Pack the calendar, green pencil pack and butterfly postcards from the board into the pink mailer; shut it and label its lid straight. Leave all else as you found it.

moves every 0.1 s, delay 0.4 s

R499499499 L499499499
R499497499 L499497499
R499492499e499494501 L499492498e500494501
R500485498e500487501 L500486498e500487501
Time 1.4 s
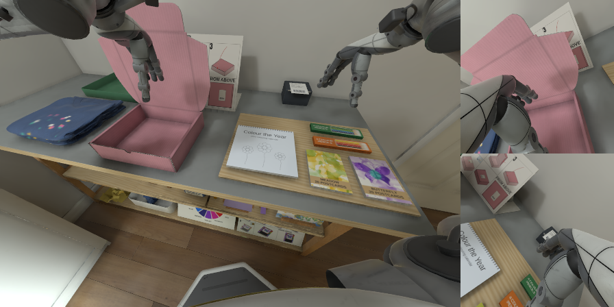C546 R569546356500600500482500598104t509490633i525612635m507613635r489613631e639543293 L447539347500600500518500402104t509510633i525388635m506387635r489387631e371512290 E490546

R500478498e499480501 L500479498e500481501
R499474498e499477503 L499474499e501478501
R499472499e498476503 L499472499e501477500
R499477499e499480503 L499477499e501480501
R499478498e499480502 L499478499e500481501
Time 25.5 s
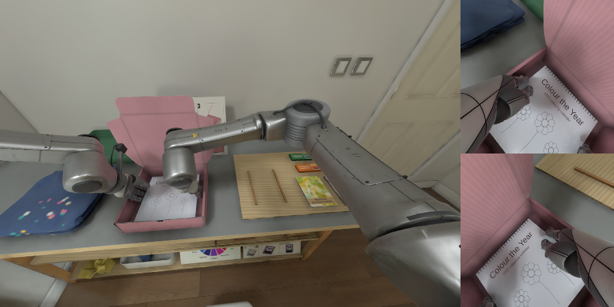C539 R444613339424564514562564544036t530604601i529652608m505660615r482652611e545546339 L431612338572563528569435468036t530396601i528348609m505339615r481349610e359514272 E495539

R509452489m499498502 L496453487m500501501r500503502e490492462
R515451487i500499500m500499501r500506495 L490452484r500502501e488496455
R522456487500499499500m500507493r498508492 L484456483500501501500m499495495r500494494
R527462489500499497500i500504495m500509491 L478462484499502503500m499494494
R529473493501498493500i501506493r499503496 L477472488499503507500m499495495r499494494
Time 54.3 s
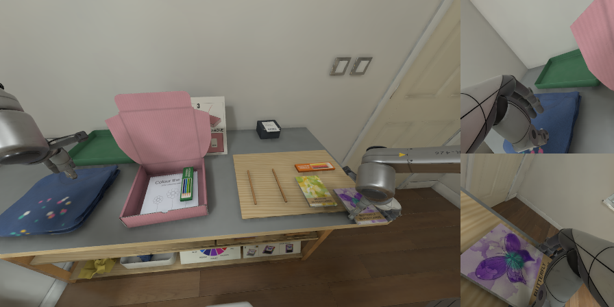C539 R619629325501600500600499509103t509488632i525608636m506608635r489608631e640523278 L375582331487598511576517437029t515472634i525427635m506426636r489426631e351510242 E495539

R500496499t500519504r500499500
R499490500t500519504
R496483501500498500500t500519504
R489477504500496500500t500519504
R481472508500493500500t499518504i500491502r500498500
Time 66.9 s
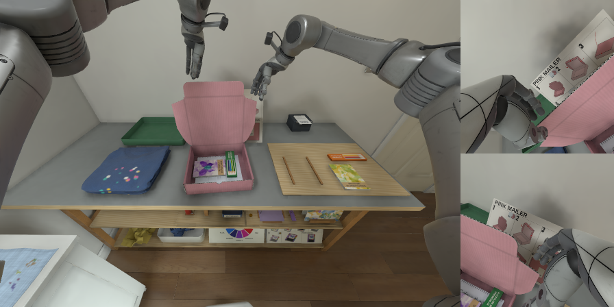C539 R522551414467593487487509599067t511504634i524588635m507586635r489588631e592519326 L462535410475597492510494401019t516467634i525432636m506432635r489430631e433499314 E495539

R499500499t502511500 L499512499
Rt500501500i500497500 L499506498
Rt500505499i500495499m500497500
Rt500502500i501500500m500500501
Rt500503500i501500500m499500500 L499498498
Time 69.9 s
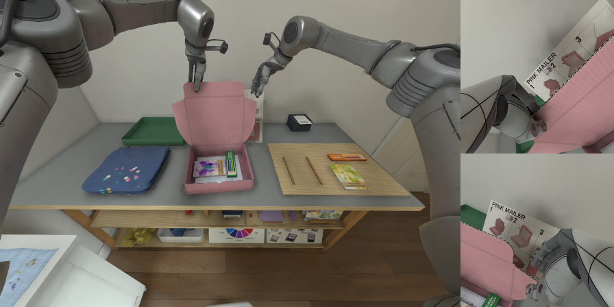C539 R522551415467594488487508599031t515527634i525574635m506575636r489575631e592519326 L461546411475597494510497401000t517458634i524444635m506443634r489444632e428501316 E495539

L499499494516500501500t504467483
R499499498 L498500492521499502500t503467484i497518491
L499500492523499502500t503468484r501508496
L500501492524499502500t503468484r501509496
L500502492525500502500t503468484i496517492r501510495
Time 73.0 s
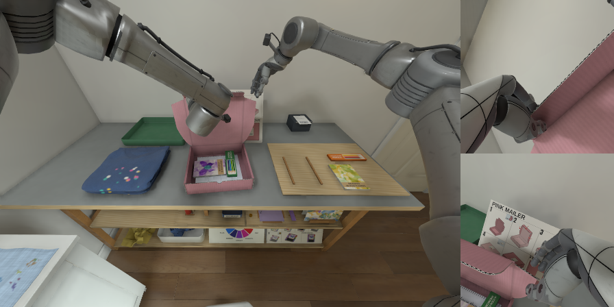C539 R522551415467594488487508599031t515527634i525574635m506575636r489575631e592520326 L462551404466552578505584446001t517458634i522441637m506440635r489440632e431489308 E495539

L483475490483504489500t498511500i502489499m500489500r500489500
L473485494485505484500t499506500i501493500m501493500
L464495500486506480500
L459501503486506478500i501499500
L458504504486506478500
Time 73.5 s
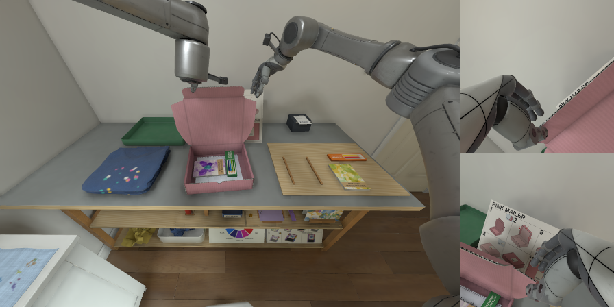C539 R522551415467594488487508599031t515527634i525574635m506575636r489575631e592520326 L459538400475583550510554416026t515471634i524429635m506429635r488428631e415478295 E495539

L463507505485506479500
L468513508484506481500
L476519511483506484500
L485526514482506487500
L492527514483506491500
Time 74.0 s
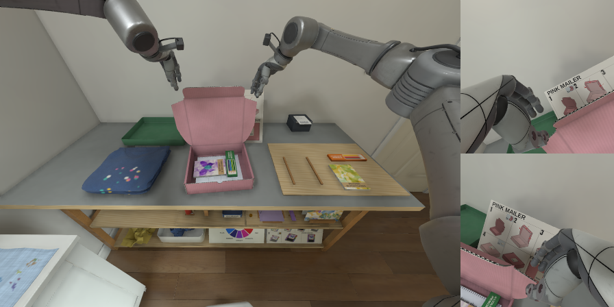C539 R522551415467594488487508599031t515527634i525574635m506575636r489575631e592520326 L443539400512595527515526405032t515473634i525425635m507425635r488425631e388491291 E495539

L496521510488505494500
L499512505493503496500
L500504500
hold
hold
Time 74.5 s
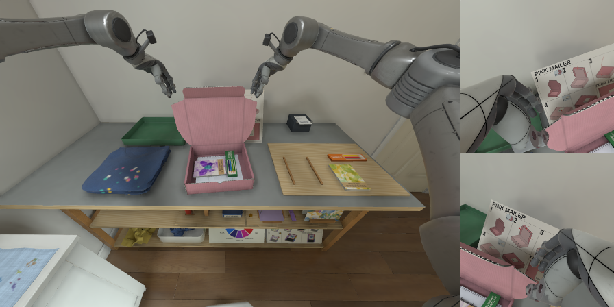C539 R522551415467594488487508599031t515527634i525574635m506575636r489575631e592520326 L436550406534594497508494400032t515473634i525425635m507425635r488425631e385509301 E495539

hold
hold
hold
L501499499
hold
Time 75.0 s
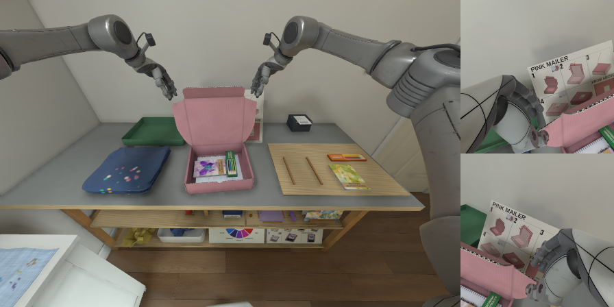C539 R522551415467594488487508599031t515527634i525574635m506575636r489575631e592520326 L436551406535593495507492401032t515473634i525425635m507425635r488425631e385511303 E495539

hold
hold
R498505500t500503500i500497500m500496500r500496500 L501505499500499500500t500498500i500503500m500503500r500503500
R496511500500499500500t501504500i500496500m500494500r500495500 L501512499t501496500i500504500m500504500r500504500
R495518501i500495500r500495500 L502518499i500504500m500504500r500504500
R494520500500499500500t500501500i500499500m500499500 L503520499500499500500t500497500i500504500m500504500r500504500
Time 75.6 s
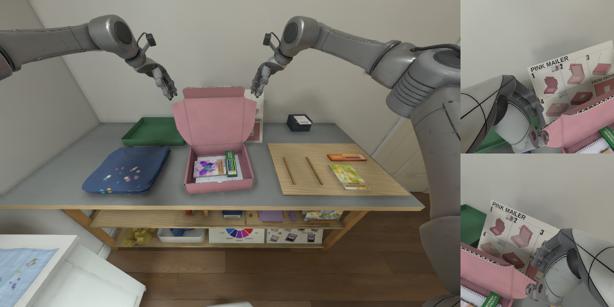C539 R522551415467594488487508599031t515527634i525574635m506575636r489575631e592520326 L436551406535593495507492401032t515473634i525425635m507425635r488425631e386511303 E495539

R495520499t500505499i499497499m500499499 L504519499t500502500i499500500m500499500
R496516498t500501500i500499500m500499500 L504516499t500493499i499504499m500502500
R497512498t500502500i500498500m500498500 L504512498t500501500i500501500m500501500
R498508498t500506498i500496499m500497499 L503508498t500501500i501500500m499500500e504503504
R499504498t500499500i500501500m500500499 L501504498t500492498i500505499m500503499
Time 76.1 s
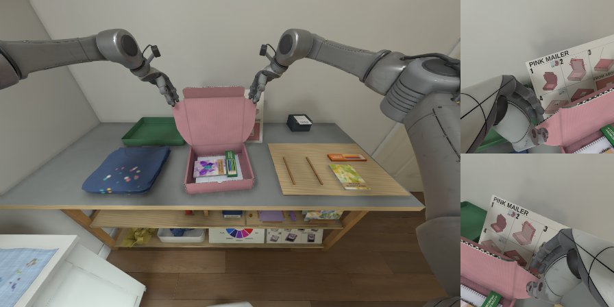C539 R520560416467594488486508599022t515532634i525569635m506570635r489569631e592524327 L437560407535593495508492401023t515469634i525430635m507430635r489430631e385514304 E495539

Rt500498501i500502501m500501500 Lt500501500i500500501m500501500
Lt499500500i499500500m500500501
L500498499t500494499i499504499m500502500
Lt499502501i500499500m500499500
Lt500496499i500502499m500502499
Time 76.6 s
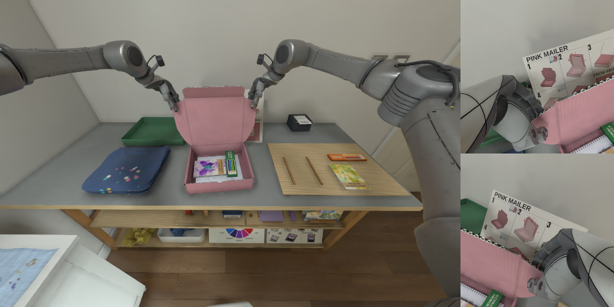C539 R519564415467594488486508599018t516533634i525568635m506568635r489569631e592526328 L438564407535593495508492401015t516464633i525434635m507432635r489431631e385515304 E495539

R501499499 Lt499504501i501496501m500499500
hold
L500498498
R501498498
hold
hold
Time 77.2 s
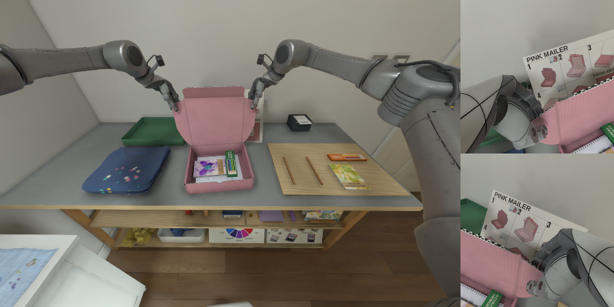C539 R519564416467594488486508599020t516532634i525569636m506569635r489569631e592526328 L438564407535593495508492401016t516465633i525433635m507432635r489431631e385515304 E495539

Rt501504500i500495500m500497500r500496500 Lt500498500i500503500m500503500r500502500
Rt501505500i500494500m500496500r500495500 Lt501496500i500505500m500504500r500504500
Rt501505500i500493499m500495500r500495500 Li500505500m500504500
Rt501505500i500493499m500495500r500495500 Lt500497501i500505500m500504501r500504500
Rt501504500i500494500m500495500r500495500 Lt500497501i500505500m500504501r500504500
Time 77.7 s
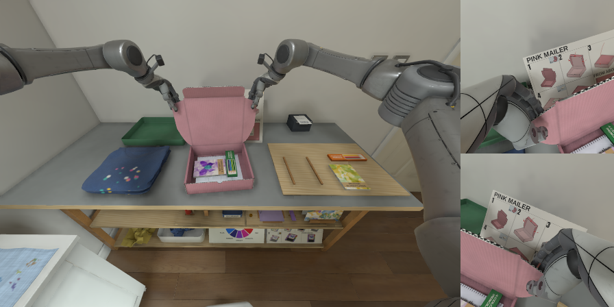C539 R519564415467594488486508599020t516532634i525569636m506568635r489569631e592525328 L438564407535593495508492401019t516467634i525432635m507432635r489431631e385514304 E495539

Rt501504500m500495500r500495500 Lt501497500i500505500m500505500r500504500
Rt501504500i500495500m500495500r500495500 Lt501495500i500506500m500506500r500504500
Rt501504500i500499500m500495500r500496500 Lt501495500i500505500m500506500r500504500
Rt500503499i499497499m500500499r500495500 Lt500498499i499501499m500500499r500506500
Rt501509497i498494498m500499499 Lt501493497i499503498m500500498r500506500
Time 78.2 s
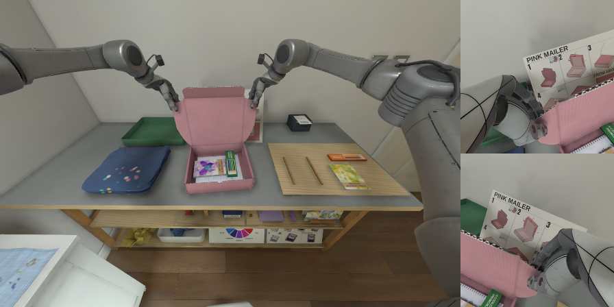C539 R519564415467594488486508599003t517540634i525559636m506561635r489560631e593525328 L438564407535593495508492401007t516462635i525440636m507438636r489437631e385514304 E495539

Rt501514495i498492497m500498498r500497499 Lt501487495i498505497m500502498
Rt501514494i498491496r500497499 Lt501486495i499507497
R500500498500502500500t501513496i499492497m500497499 L501499498500498500500t501487495m500504498r500502500
R500499497499505500500t501512496 L501499497499495500500t501488495
R500499495498510501500t501513496 L501498495498490500500t501488496
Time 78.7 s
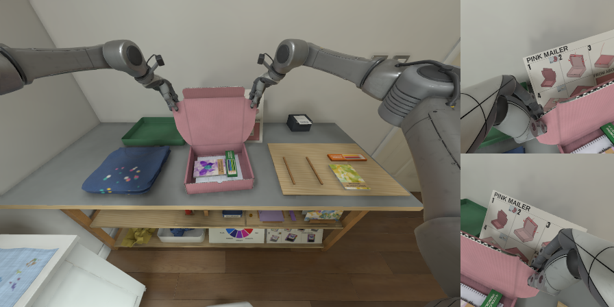C539 R519564415467594488486508599000t517542635i525557636m506558635r489555632e592525328 L438564407535593495508492401000t517459634i525443635m507442635r489445631e385515304 E495539

R499499493497516501500t501514495i498492497 L502498493498485499500t501488496
R499499491497520500500t501515495i498492497m500497499r500496498 L503498492497480499500t501487496r500503498
R498499490497522500500t501516494 L504498491497477499500t501487496r500504498
R497499489496524501500t501516494e490482498 L505498490497477498500t501487496i499505499
R496499489496524502500t501515494e488483499 L506499490497477497500t501487496i499504499
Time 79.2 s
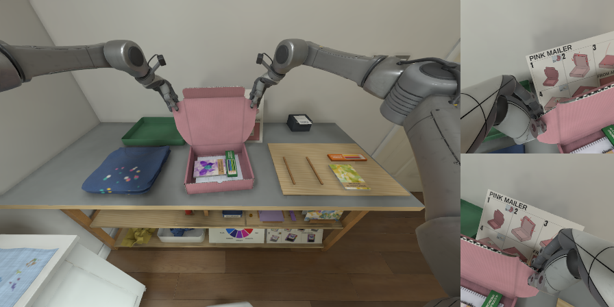C539 R519564415465593489496510599000t517542634i525556636m507557635r489555632e593522327 L438564406536593497519490402000t517458634i525444635m507442634r488446632e386510303 E495539

R495500488496524503500t501515495m499496498e488486500 L507499489496476496500t501486496
R494500487497524504500t501515495 L509499488497476496500t501486495r501506497
R493500486497523505500t501515495r500495498 L510500488498476495500t501487495
R493500486497523505500t501515494r500496498 L510500488498477495500t500487495
R493501486498523506500t501515495 L510500488499477494500t500488496e519488502
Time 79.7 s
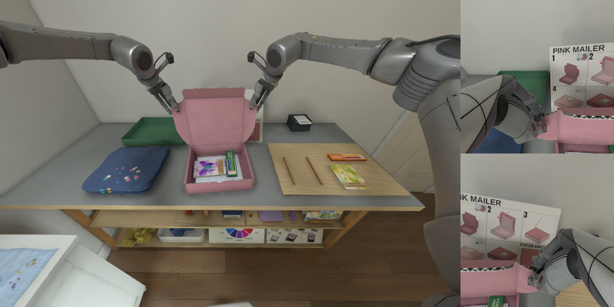C539 R519564411462592499536516592000t517542634i525556635m507558635r489557632e591513324 L439564402539592508555484418000t517459634i525445635m507442635r488444632e391500301 E495539

R492501485499523507500t501515495 L510501487500477493500t500488496
R492502483501523508500t501515495r500498499 L511501486502477493500t500488496r500505498
R492503483502522508500t501515495 L511502485504478493500t500487496m499504499
R492503483503521508500t501515495 L511503485505478492500t500487496
R491504482504521509500t501515494 L511504484506478492500t500487496
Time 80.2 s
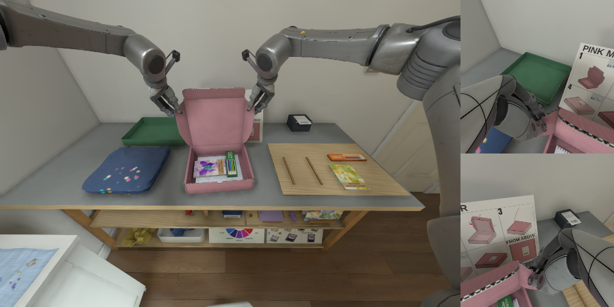C539 R517564405455588513568524569000t517542634i525557636m506557635r488555631e588508323 L443565397541588523582475448000t517459634i525444635m507442634r489445632e398492299 E495539

R491506480506520510500t501515494 L511505482508480492500t500487495
R492508477509518510500t501515494e497494498 L510507479510481492500t500486495e510492499
R493512474512515510500t501516495r500498499e499494498 L510511476514484493500t500486495e508494500
R495516471515511510500t501516495 L509516473517488494500t500486495e510495501
R497522468518507508500t501516495r500499500 L508521470520494496500t500485495m500503499r500504498e508501504
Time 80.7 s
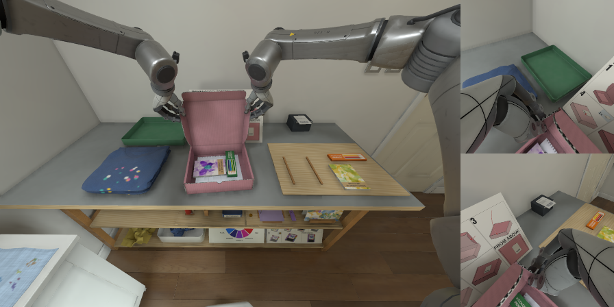C539 R514566399452580537586533540000t517541634i525557636m506558635r488555631e586504322 L447566391539580547592467480000t517459635i525443635m506442635r488445631e404485297 E495539

R499528467520502506500t501517495m500496499 L507527468521498498500t501485495e511507510
R500532467522498505500t501517494 L505531468522501500500t500485495e517512518
R501534468522495504500t501517494 L504533469523504502500t500485495
R502535469522493501500t501517494r501497499 L504533470523506504500t500485495i499505498r501504498
R503536471522492498500t501517494m500495498 L503534471521508506500t500485495
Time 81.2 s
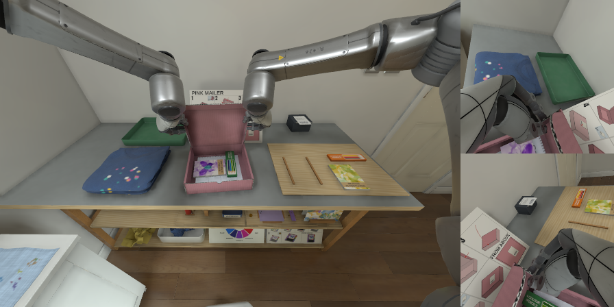C539 R513573386453559566588537530001t517540635i525557636m506558635r488556631e586502322 L450573379532558575592463489002t517461635i525443635m506442635r488445631e408483298 E495539

R503533475520492497500t501517494 L502532475518509507500t500485495m500504498
R502529480516492496500t501517495e478532518 L501528481515509508500t500485495e529545531
R501527483513492495500t501517495r500496498e444506515 L501524485513508508500t500485495e535540525
R501522487510493495500t501517494e422490510 L501519488510506507500t500485495r500504498e530534518
R500514491508495495500t501517494e426490504 L500514492507505505500t500485495m499505498
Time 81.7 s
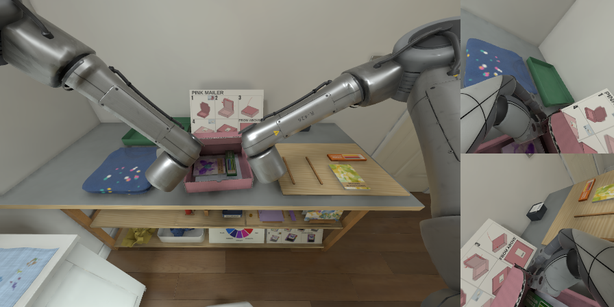C539 R516589371446530578584521550002t517540635i525557636m507559636r489557632e579516330 L451589364536530588593479469002t517460635i525443636m507441635r489445631e421499314 E495539

R500507495504497497500t501518494r500499500e457497500 L501508496504503503500t500485495
Rt501518494e483499499 Lt501485495r500502499
Rt501518494i498489496 Lt501484495
Rt501518494 L502499499t501484495
Rt501514496i498492497m500495498 Lt500488496i499505498m500504498r500501500
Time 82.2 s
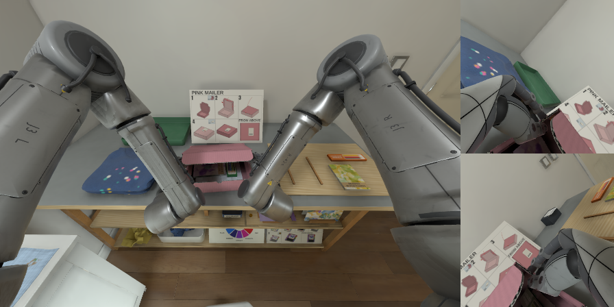C539 R517599365440519578579502561004t517539635i525559636m507560636r489555631e551516334 L451599358542519589591497458003t517461635i525442635m507441635r489446631e434515322 E495539

Rt500505499i499497499m500499499 L501499499t500496499i500502500m500501500
R500501498t500499500i500501500m500501500 L501499498t500501500i500499500m500499500r500499500
R500500497i500501500r500501500
R500500497m500501501r500502500 L501499497i500499500m500499500r500498500
R501500495t500500499i499500500m500502500 L501499495t500501500m500499500r500498500
R501499491t500497500i499502500m500503500r500504500 L502499491t500503500i500498500m500497500r500497500
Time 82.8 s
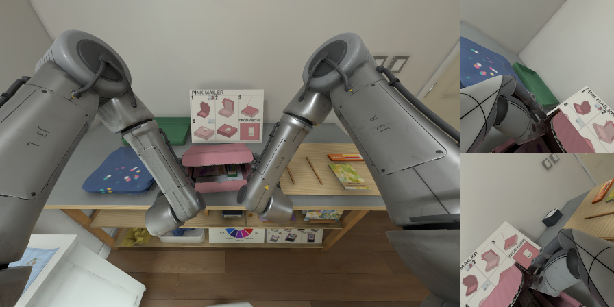C539 R517599365440519578579502561005t516538636i526559636m507560636r489555631e550516334 L451599358541519589591498458004t516462635i525442636m506441635r489446631e433515322 E495539

R502498483t499494499i500507498m500506499r500509500 L502498483t499506500i500491500m500493500r500491500
R503497476500500501500t499493499i500514499m500508499r500511500e488504501 L501497476500500499500t499508499i499486499m500490500r500488500e513504502
R508497475500501501500i500509499m500507500r500512500e481502500 L496497474t499509499i499487498m500489500r500485501e520503502
R515497478e482500499 L490497476t498510499i499490499m500489500e522503501
R523497485i500499500e497499499 L481497480500499500500t498510500i500492500m500489500r500488500e520501500
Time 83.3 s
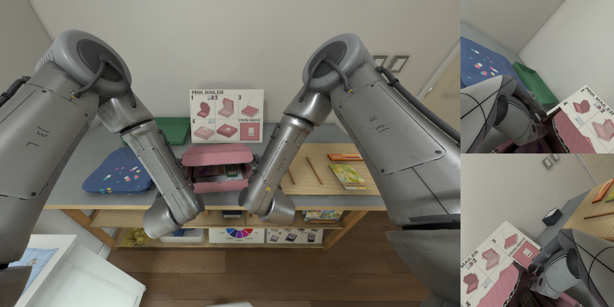C539 R517599362439519577579502562011t516535635i525562637m507563636r489558631e549516334 L452599355542519589590498457011t516465635i526437636m506438635r489443631e434515322 E495539

R529497492498501499500e511494499 L474496485499499501500t498511500i500491501m500489500r500488500e518496497
R529496499494502495500t500501500 L475492491494498505500t498511500i500490500m500489500r500487500e512480492
R523494505490503491500 L481488495489496509500t498511500i500490500m500489500r500487500e516462483
R514491510485504487500 L488482498484494514500t498511500i500490500m500489500r500488500e521442470
R509489512481505484500e515440469 L494479501480493517500t498511500i500489500m500489500r500488500e504430460
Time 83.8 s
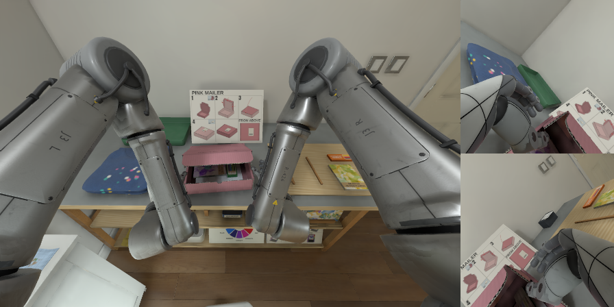C539 R525598352439520577579503561026t515529634i525572635m507571636r489572631e545516333 L446598344542519589591497458043t514479634i525420635m506420635r489423631e445516323 E495539

R505488514480506482500e524444466 L498477502478492518500t498509500i500490500m500490500r500490500e478428456
R503489516479506482500e529454467 L499477504477493519500m500494500e464437455
R502489517478505482500e527464470 L500478505476493519500t500502500e462451458
R502489517478505483500e523475477 L501478506476494518500e462466466
R502490517478504483500e519487486 L502479506476494517500e462481477
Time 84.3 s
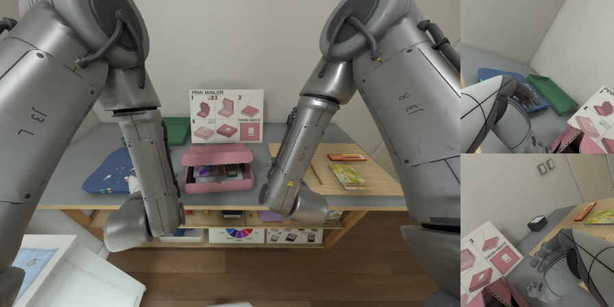C539 R535596357451549573583500555025t515530634i525572636m507571636r489572631e554492322 L438592342528549583593507465077t511496634i525403635m506403636r489402631e446488308 E495539

R502491518478504482500e517498495 L502479506476494517500e464494489
R502491519479504483500e516508504 L501480507477495517500e472503499
R501493520480503485500e515517512 L502481507478496517500e480508506
R498496525483498490500e518524516 L508483507481501514500e488509507
R494499532487494496500e522531518 L514485507485507510500e497504504
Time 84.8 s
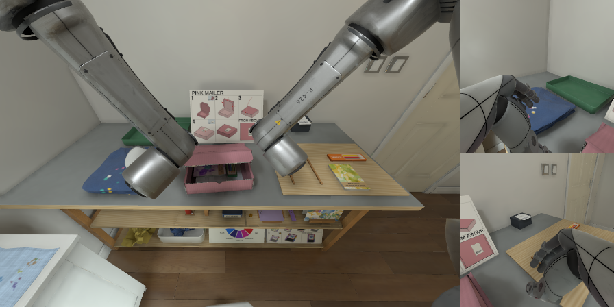C539 R537592366479584551587492548025t515530634i525572636m507571636r489572631e565481312 L437582344496582557593524471085t510500634i525398635m506398635r489398631e429472293 E495539

R489502540492489503500e524533518 L521487507489515506500
R485505546496485509500 L526488507492520503500
R482506550498483512500 L529489508493522501500
R479506552499483513500 L529489509494523500500
R478507551499483514500 L530491509494523499500
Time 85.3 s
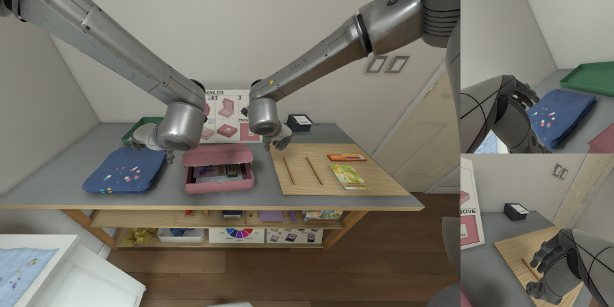C539 R536591378496597523585491552025t515530634i525572636m507571636r489572631e575492319 L440574346474593527584535459085t510500634i525398635m506398635r489398631e424473293 E495539

R475509548499482514500 L530493508493523498500
R471512543500482512500 L532498505492522497500
R465515537500483511500 L534503502491521496500
R458519530499484510500 L535508500490521496500e494510509
R454521526499484509500 L535512500490520495500e496513512
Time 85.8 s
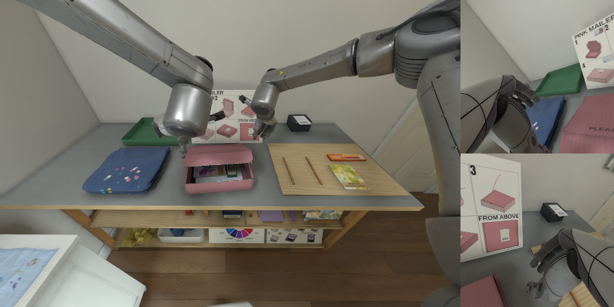C539 R524594405471595511566512575025t515530634i525572636m507571636r489572631e581510327 L456569351483596523560529425085t510500634i525398635m506398635r489398631e421472290 E495539

R454522523499484509500 L534513499490519495500
R458520521499486508500 L531512498490517495500
R468516515499489506500 L525509498492513496500
R477511509500493504500 L517506499495509497500
R487505503501496503500 L509502498
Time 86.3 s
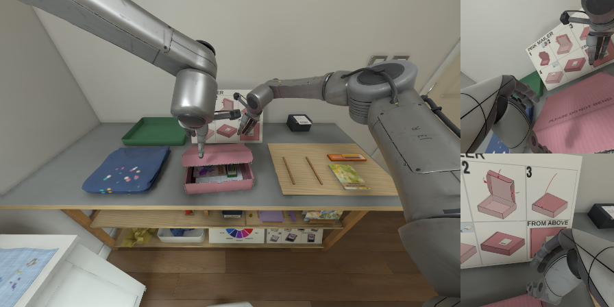C539 R506601421455589497540524588025t515530634i525572636m507571636r489572631e574529335 L473572352494599511531513406085t510500634i525398635m506398635r489398631e419475293 E495539

hold
L500500498
hold
R499500498
hold
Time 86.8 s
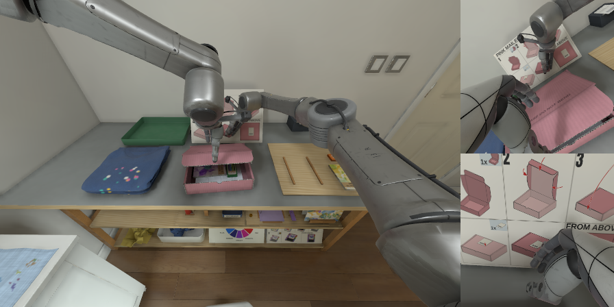C539 R491608428449585485522529593025t515530634i525572636m507571636r489572631e561547338 L484576351500600500511500401085t510500634i525398635m506398635r489398631e418480298 E495539

R498500498
L499500499
R499499497
hold
R500499498
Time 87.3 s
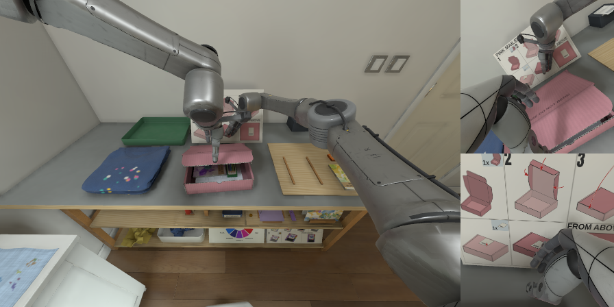C539 R491609428448584486522529593025t515530634i525572636m507571636r489572631e560547339 L484577351500600500512500401085t510500634i525398635m506398635r489398631e418480298 E495539

hold
R499502497 L500500499
R497506495 L500503499
R495512494 L499506500500501500500
R493518492500501500500 L499509500
R492520490 L499511500502500500500
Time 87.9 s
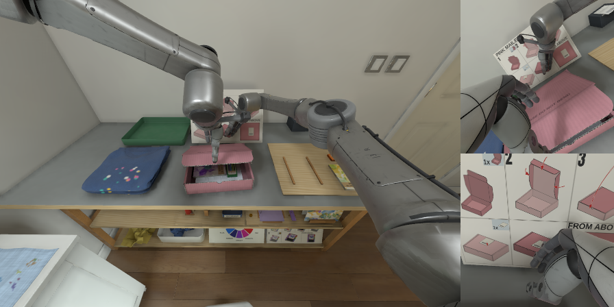C539 R491609428448584486522529593025t515530634i525572636m507571636r489572631e560547339 L484577352500600500512500401085t510500634i525398635m506398635r489398631e418480298 E495539

R492518489 L499512500505500501500
R495513489 L500510500508500501500e514499504
R498509489 L500508500510500501500e516499503
R500504492 L500507502e512502505
R499502495 L499506506501500500500e503507506
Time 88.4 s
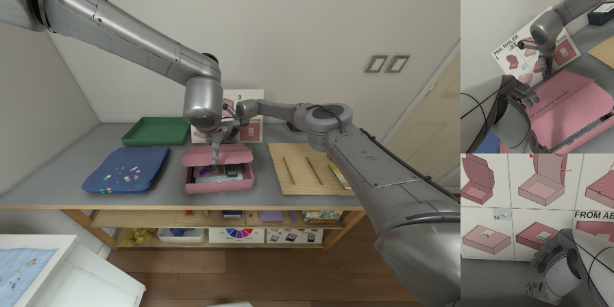C539 R488617424448584486522529593025t515530634i525572636m507571636r489572631e560550339 L484582352500600502511502401085t510500634i525398635m506398635r489398631e420482300 E495539

L499506509500500500500
L498509509503500500500
Rt500498501 L498512509507500501500t501496500
L498515508510500501500t501493501
L499517508511500501500t501495501i500501500r500501500
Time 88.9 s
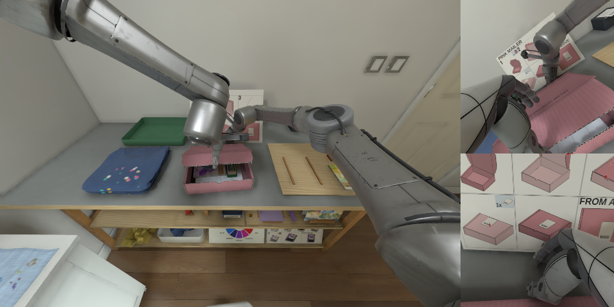C539 R486621422448584487522528593024t515531634i525572636m507571636r489572631e561550339 L484586354499599511511511401087t510501634i525398635m506398635r489398631e424482302 E495539

Rt499496501 L499518509510500501500t500492501i500504500m500503500r500504500
L499520511507500501500t501489502i500506501r500506500
Rt499494501 L498522512505500500500t501489502r500501500
Rt498490501 L498521513501500500500t501488502r500501500
Rt498488501 L497520514496500500500t501487502r500502500
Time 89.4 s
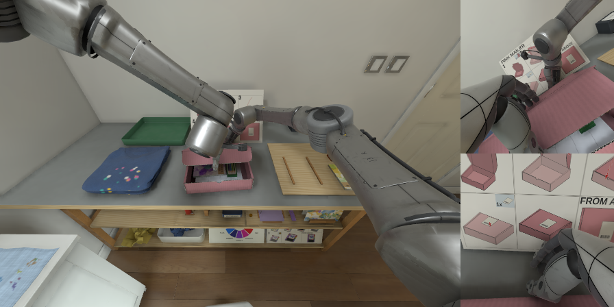C539 R486621422448584486522529593021t516534634i525572636m507571636r489572631e561550339 L483592360497597525510525404091t510505633i525397635m506397635r489398631e430487308 E495539

Rt498487501 L497515512490499499500t501487502r500502501
Rt498486501 L497509507484499499500t501487502r500502501
Rt498486501 L498506502483500498500t501486502e487500499
R499501496t497485501 L499507497486500498500t501487502
Rt497485502 L499510494492500499500t500489501i500503500
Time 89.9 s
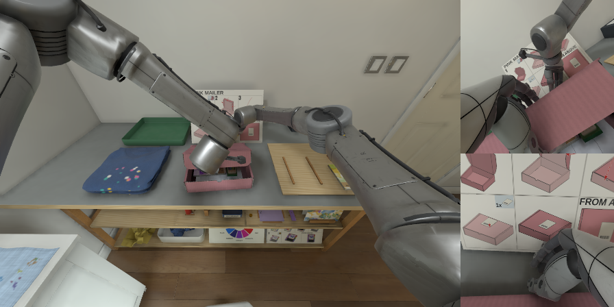C539 R487621422448584486523529593019t516536634i525572636m507571636r489572631e561551339 L483599366497595532510533406094t509507633i525397635m506396634r489400631e432494312 E495539

L500513492498500500500t500491501
Rt498487501 L500516492501500500500t500491501
L500517492502500500500t500490501i500502501
L500516493501500500500t500491501i500502501
Rt498490501 L500512494t500493501i500501501
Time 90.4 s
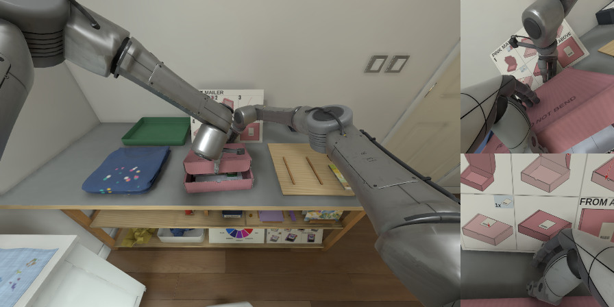C539 R487621422448584486523529593025t515530634i525572636m507571636r489572631e561550339 L483603365498598518511518402086t510502634i525401635m506399635r489402632e431494312 E495539

Rt499492501 L500508496499500500500t500490501i500503500
Lt501485501i500506500m500506500r500501500
Rt499493501 Lt501483501i500508500m500507500
Rt499494501 Lt501483501
Lt500485501i500507501r500501500
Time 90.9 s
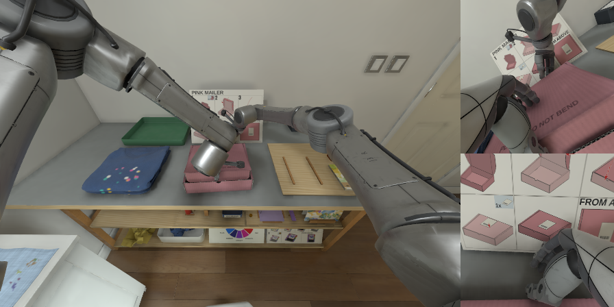C539 R487621422448584486522529593028t515527634i525572636m507571636r489572631e561550339 L483609362498597523511523403089t510503634i525399636m506396635r489402632e433498315 E495539

Rt499495501 Lt500489501i500505501m500506501
Rt499496501 Lt500492501i500504501m500505501
Rt499497500 L500502497497500500500t500494501i500503501
L501502494496500500500t500493501
Rt500498500 L502502491t500488501i500506500m500507500r500501500
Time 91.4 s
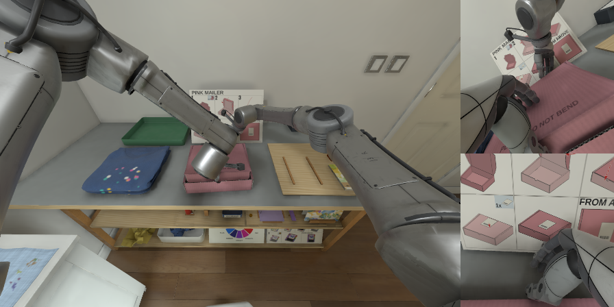C539 R487620422448584486522529593028t515527635i525572636m507571636r489572631e561550339 L483609362498597523511523403086t510500634i525400635m506396635r489403632e434499315 E495539

L502503488496500499500t500484501i500509501m500508500
L502505487495500499500t500486500m500508500r500501500
Rt500499500 L501508490t500492500r500501500
L501511494t499499499m500506500
Rt500499500 L500513496t499502499i500504499m500506500
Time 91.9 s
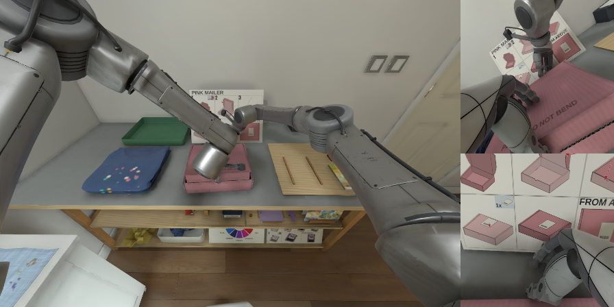C539 R487620422448584486522529593027t515527635i525572636m507571636r489572631e561550339 L483610360498598521511521403082t511497635i525400636m506396635r489404632e434498315 E495539

Rt500499500 L500511497t498507499i500498499m500499500r500494500
Rt500499500 L499509497t499509499i500495499r500495500
Rt500499500 L499506497t498510500i500492500m500495501r500495500
Rt500499500 Li500496500
Lm500496501
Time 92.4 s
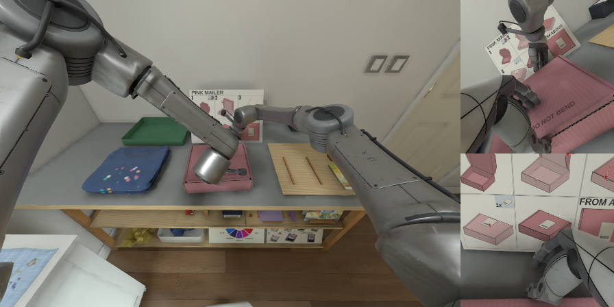C539 R487621421448584486522529593026t515529634i525572636m507571636r489572631e561550339 L484614357498598518511518402069t512489634i525405636m506402635r489404632e435501316 E495539

hold
R500500499500500500500 L499500500500500500500m500496501
hold
hold
hold
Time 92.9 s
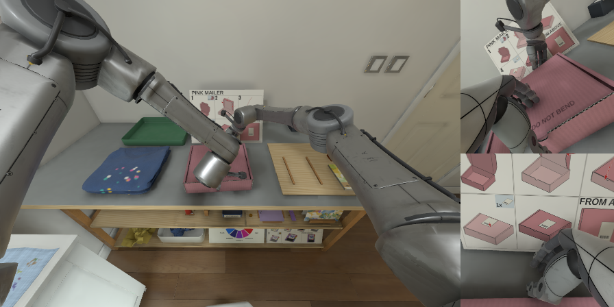C539 R486621422448584486522529593024t515530634i525572636m507571636r489572631e561550339 L484616356498598518511519402085t510500634i525398635m506399635r489398632e435502317 E495539

hold
L501501499499500500500
L501502499498500500500m500501500
L501502499
hold
Rt500498501 Lm501502501
